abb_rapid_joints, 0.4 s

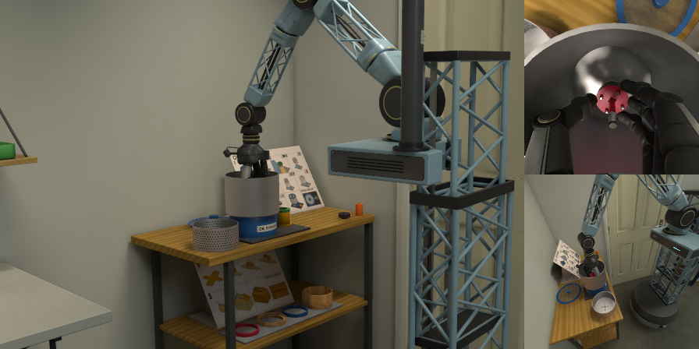R joints 8 44 8 107 -13 29 77, 702 -22 150, 2 -1 -100, 39 -92 2, 52, tips 0 -37 176, 30 23 178, 0 38 178, -30 22 177. Torso joints 638. Camera -914 1640 569, 68 -72 -15, -73 -68 -2
MoveAbsJ [8.0,44.0,8.2,107.3,-13.3,28.6,76.8], vmax, fine, tool0;
g_MoveTo 52.2;
Set_thumb [0.0,-37.3,175.6];
Set_index [30.3,23.0,177.8];
Set_middle [0.0,38.2,177.6];
Set_ring [-30.3,21.6,177.4];
Set_torso [638.2];

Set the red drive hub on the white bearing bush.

MoveAbsJ [7.9,44.4,8.0,107.2,-13.3,28.3,76.8], vmax, fine, tool0;
g_MoveTo 37.2;
Set_thumb [0.0,-19.1,171.3];
Set_index [30.3,12.4,174.1];
Set_middle [0.0,24.5,174.8];
Set_ring [-30.3,16.6,176.1];
